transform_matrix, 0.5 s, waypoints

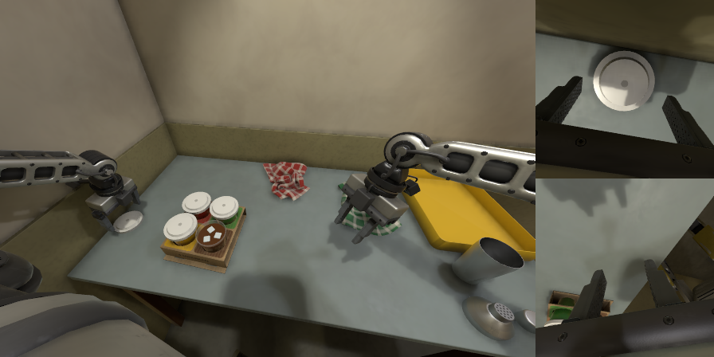R 422 -45 157, -23 20 -95, -66 -75 1, 48. L 283 610 51, -4 21 -98, 98 19 0, 100. Base. Camera 117 33 532, 69 29 -66, 39 -92 0
right matrix: 0.710 -0.665 -0.233 0.422 -0.634 -0.747 0.201 -0.045 -0.308 0.005 -0.951 0.157; gripper: 0.048
left matrix: -0.184 0.982 -0.038 0.283 0.960 0.188 0.207 0.610 0.210 0.001 -0.978 0.051; gripper: 0.100
base: 0.000 0.000 0.000

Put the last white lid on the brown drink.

right matrix: 0.709 -0.665 -0.234 0.422 -0.634 -0.747 0.201 -0.045 -0.309 0.006 -0.951 0.157
left matrix: -0.183 0.982 -0.038 0.282 0.960 0.187 0.207 0.616 0.210 0.002 -0.978 0.018
